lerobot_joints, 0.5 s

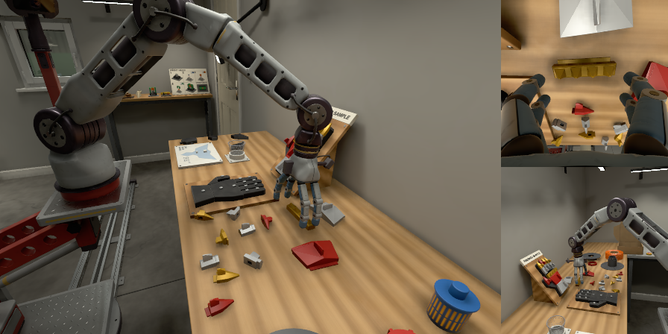R joints 32 47 80 -4 58 60, 823 -350 42, -11 -1 -99, 2 -100 0, 118, tips 18 -67 147, 18 67 147, -18 67 147, -18 -67 147. Torso joints 393. Base. Camera 519 -801 409, 33 84 -43, 93 -36 0
{"j1.pos": 31.9, "j2.pos": 46.6, "j3.pos": 80.2, "j4.pos": -4.1, "j5.pos": 58.3, "j6.pos": 59.6, "grip.pos": 94, "thumb_x.pos": 18.4, "thumb_y.pos": -67.2, "thumb_z.pos": 146.7, "index_x.pos": 18.4, "index_y.pos": 66.9, "index_z.pos": 146.9, "middle_x.pos": -18.4, "middle_y.pos": 66.8, "middle_z.pos": 146.9, "ring_x.pos": -18.4, "ring_y.pos": -66.8, "ring_z.pos": 146.9, "t1.pos": 392.8, "forward.pos": 0.0, "left.pos": 0.0, "turn_left.pos": 0.0}

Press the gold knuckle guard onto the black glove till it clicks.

{"j1.pos": 31.8, "j2.pos": 48.3, "j3.pos": 80.1, "j4.pos": -4.4, "j5.pos": 56.4, "j6.pos": 58.3, "grip.pos": 93, "thumb_x.pos": 18.4, "thumb_y.pos": -65.6, "thumb_z.pos": 146.7, "index_x.pos": 18.4, "index_y.pos": 67.2, "index_z.pos": 146.8, "middle_x.pos": -18.4, "middle_y.pos": 67.2, "middle_z.pos": 146.8, "ring_x.pos": -18.4, "ring_y.pos": -67.1, "ring_z.pos": 146.8, "t1.pos": 392.8, "forward.pos": 0.0, "left.pos": 0.2, "turn_left.pos": 0.0}
